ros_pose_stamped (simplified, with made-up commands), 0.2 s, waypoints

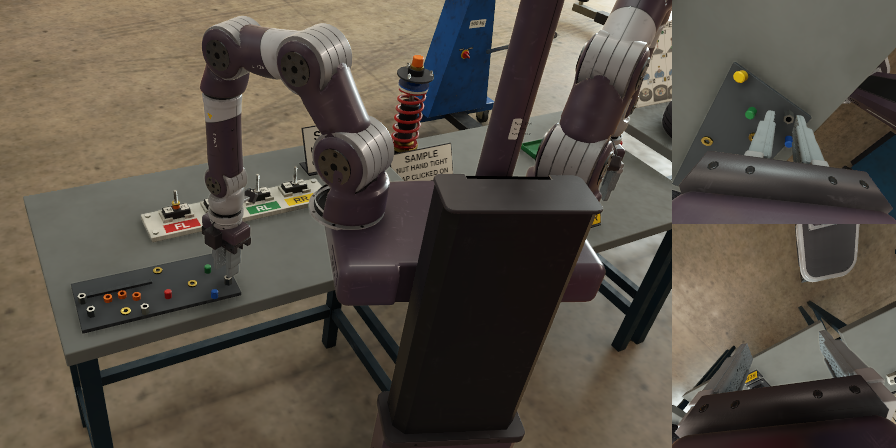R 269 -366 229, 0 0 -100, 0 100 0, 94. L 241 394 53, 0 0 -100, -71 -70 0, 27. Base. Camera -859 378 1013, 78 -15 -60, -12 -99 9
right_pose: {position: {x: 0.2692, y: -0.3658, z: 0.2295}, orientation: {x: 0.000, y: -1.000, z: 0.000, w: 0.001}}
right_gripper: {position: 0.0940}
left_pose: {position: {x: 0.2415, y: 0.3939, z: 0.0526}, orientation: {x: -0.922, y: 0.387, z: -0.001, w: 0.001}}
left_gripper: {position: 0.0273}
base: {forward: 0.0000, left: 0.0000, turn_left: 0.000}

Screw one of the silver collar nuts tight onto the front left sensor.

right_pose: {position: {x: 0.2693, y: -0.3654, z: 0.2289}, orientation: {x: 0.000, y: -1.000, z: 0.000, w: 0.001}}
left_pose: {position: {x: 0.2343, y: 0.3906, z: 0.0454}, orientation: {x: -0.927, y: 0.374, z: 0.000, w: 0.001}}
base: {forward: 0.0001, left: 0.0002, turn_left: 0.000}
